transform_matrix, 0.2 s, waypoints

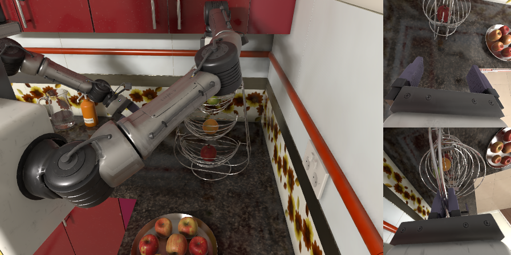R 644 -347 487, 0 0 -100, -100 -5 0, 9. L 587 -21 248, 7 -76 -64, -100 -8 0, 93. Base. Camera -262 -546 796, 81 26 -53, 29 -96 -1
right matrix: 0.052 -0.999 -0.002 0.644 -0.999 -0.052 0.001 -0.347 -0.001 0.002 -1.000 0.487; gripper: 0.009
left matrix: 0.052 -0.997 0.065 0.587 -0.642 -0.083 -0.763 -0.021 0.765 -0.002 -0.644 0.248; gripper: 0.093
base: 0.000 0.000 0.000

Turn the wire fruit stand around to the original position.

right matrix: 0.052 -0.999 -0.002 0.645 -0.999 -0.052 0.001 -0.347 -0.001 0.002 -1.000 0.490; gripper: 0.007
left matrix: 0.052 -0.997 0.066 0.588 -0.641 -0.083 -0.763 -0.022 0.766 -0.003 -0.643 0.249
